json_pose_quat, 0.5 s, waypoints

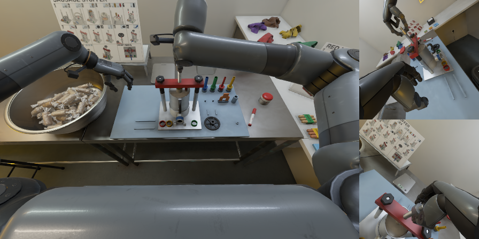R 571 -2 330, 1 -1 -100, 100 9 1, 22, tips 16 25 123, 25 64 124, 6 64 125, -13 42 57. L 549 257 233, 0 0 -100, -31 95 0, 42, tips 17 -17 123, 26 -77 124, 6 -76 124, -13 -41 66. Base. Head 0 58. Camera 119 0 654, 52 0 -85, -1 -100 0
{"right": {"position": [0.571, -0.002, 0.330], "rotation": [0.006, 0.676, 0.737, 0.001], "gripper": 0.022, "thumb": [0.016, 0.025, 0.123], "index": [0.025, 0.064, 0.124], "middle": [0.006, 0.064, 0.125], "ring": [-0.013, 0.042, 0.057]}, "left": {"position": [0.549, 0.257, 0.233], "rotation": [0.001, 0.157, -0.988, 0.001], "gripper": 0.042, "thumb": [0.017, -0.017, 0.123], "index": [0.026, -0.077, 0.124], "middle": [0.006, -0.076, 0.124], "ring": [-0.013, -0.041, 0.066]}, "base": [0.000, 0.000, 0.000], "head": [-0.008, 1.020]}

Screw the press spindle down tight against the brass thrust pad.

{"right": {"position": [0.571, -0.002, 0.328], "rotation": [0.007, 0.589, 0.808, -0.003], "gripper": 0.029, "thumb": [0.016, 0.021, 0.124], "index": [0.025, 0.068, 0.125], "middle": [0.006, 0.067, 0.126], "ring": [-0.013, 0.042, 0.058]}, "left": {"rotation": [0.006, 0.157, -0.988, -0.001], "gripper": 0.043, "thumb": [0.017, -0.018, 0.123], "index": [0.027, -0.077, 0.124]}}
